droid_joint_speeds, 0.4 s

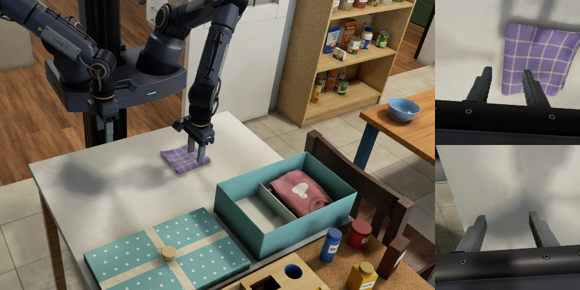R joints 33 36 48 122 -60 56 -35, 376 -189 152, -1 -1 -100, 100 1 -1, 60. L joints -6 58 11 92 -42 46 -39, 484 73 61, -4 0 -100, -100 -8 4, 43. Torso joints 563. Base. Camera 1465 -562 945, -66 48 -58, 53 84 10

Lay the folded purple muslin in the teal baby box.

[-0.01, 0.00, 0.00, 0.00, 0.00, 0.00, 0.00, 0.46, 0.00, 0.02, -0.01, 0.01, -0.01, -0.03, 0.01, 0.61, 0.000, 0.000, 0.000, 0.000]
